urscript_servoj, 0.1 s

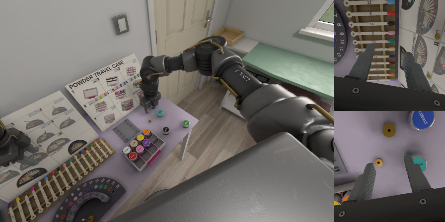R joints 88 16 -109 79 -65 -3 -50, 598 -138 84, 12 5 -99, 39 -92 0, 46. L joints 111 48 -124 111 -68 6 -111, 479 363 181, 0 0 -100, 99 16 0, 46. Torso joints 764. Base. Camera 119 -31 674, 57 -25 -78, -41 -91 0
servoj([1.5286, 0.2804, -1.8978, 1.3786, -1.1292, -0.0586, -0.8674]) # right
rq_move(148) # right
servoj([1.9301, 0.8440, -2.1614, 1.9414, -1.1932, 0.1101, -1.9381]) # left
rq_move(148) # left
set_torso([0.764])
set_base([0.000, 0.000, 0.0000])

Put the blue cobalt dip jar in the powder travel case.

servoj([1.4956, 0.2254, -1.9003, 1.0900, -1.1292, -0.0027, -0.8238]) # right
servoj([1.9300, 0.8454, -2.1618, 1.9409, -1.1928, 0.1104, -1.9399]) # left
set_base([0.000, 0.000, 0.0001])
